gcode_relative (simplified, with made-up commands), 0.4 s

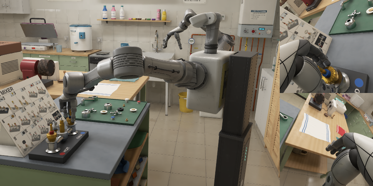R 445 -400 1238, 0 0 -100, 100 0 0, 104, tips 9 -10 133, 25 112 135, 7 113 135, -11 113 131. L 558 485 975, -2 0 -100, -91 41 2, 45, tips 14 -20 134, 26 -81 135, 7 -81 135, -11 -43 71. Base. Camera -352 1361 1464, 49 -82 -28, -86 -52 2

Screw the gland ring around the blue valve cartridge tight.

T1 G91 G1 X0.2 Y-0.3 Z-0.2
T2 G91 G1 X1.3 Y-0.9 Z0.5 A-0.1 B0.2 C33.2 S45.3
